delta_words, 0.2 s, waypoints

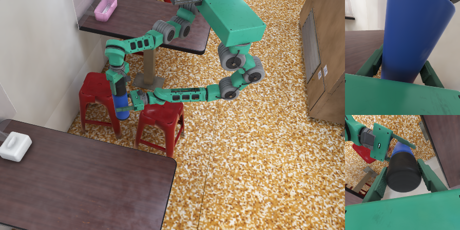R -185 1044 974, 0 100 0, -56 1 -83, 71. L -212 1163 969, -95 0 -30, -30 2 95, 74. Base. Camera 1319, 6 79 62, 100 -8 0

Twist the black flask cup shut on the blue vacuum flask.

R left 1 down 2 cw 19 close 9 L up 3 near 2 tipaway 1 ccw 3 close 10 B500500500
